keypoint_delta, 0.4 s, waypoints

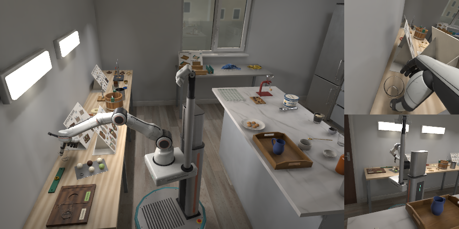R -828 1137 1523, -38 92 6, 13 -1 99, 98, tips 21 8 176, 30 127 178, 5 127 178, -17 129 173, -38 119 157. Base. Camera 1242, 1 47 88, 100 -1 0

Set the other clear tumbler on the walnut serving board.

R481538503501500516497500483t500509500i500491500m500491500r500492500l499505498
